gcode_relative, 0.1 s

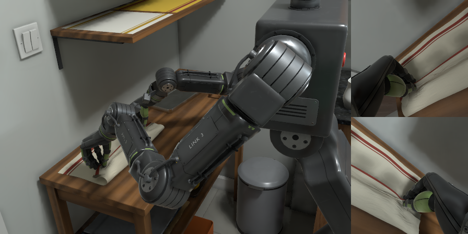R 554 -151 42, 3 -1 -100, 100 -6 3, 0, tips 15 39 126, 21 52 126, 5 50 127, -12 47 122, -27 49 109. L 568 90 44, 4 1 -100, -100 6 -4, 0, tips 15 -37 126, 21 -51 126, 3 -51 126, -13 -47 122, -28 -49 109. Base. Camera -39 849 680, 37 -81 -46, -92 -39 -5

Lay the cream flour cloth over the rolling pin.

T1 G91 G1 X2.4 Y0.2 Z-6.5
T2 G91 G1 X2.4 Y0.1 Z-6.4
